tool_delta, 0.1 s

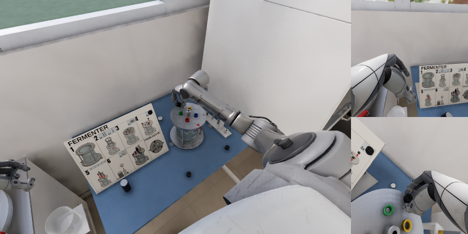R 23 653 681, 2 100 0, -68 2 73, 25, tips 15 30 134, 26 71 136, 7 72 135, -11 43 71. L -438 495 209, 40 82 41, 72 0 -70, 18, tips 16 -27 122, 18 -75 123, 7 -47 80, -11 -43 71. Base. Head -34 48. Camera 1618, 0 74 67, 100 0 0

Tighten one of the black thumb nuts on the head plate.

R498501499499501445493t500504499i500496499m500497500r500500500 L500499500500500500499t500500500i500500500m500500500r500499500 B500500500 E500500
